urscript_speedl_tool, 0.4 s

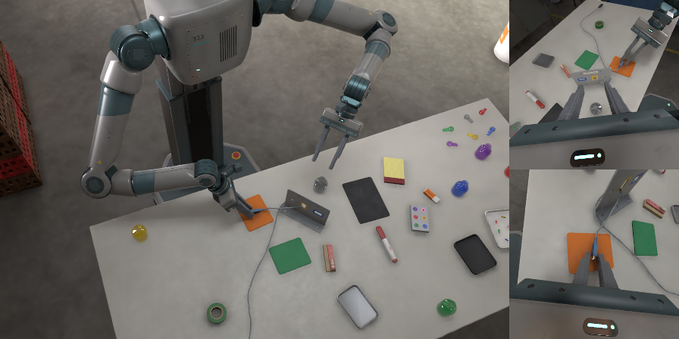R 39 1494 729, 55 83 -10, 22 -25 -94, 19. L 280 1316 829, -34 72 -61, -87 0 49, 50. Base. Camera 2379, 3 86 52, 100 -4 0

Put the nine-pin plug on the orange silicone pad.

speedl(in_tool([0.025, 0.012, -0.157, 0.00, 0.01, 0.00]), a=5) # right
rq_move(216) # right
speedl(in_tool([0.000, 0.000, 0.000, 0.00, 0.00, 0.00]), a=5) # left
rq_move(156) # left
set_base([0.000, 0.000, 0.000])
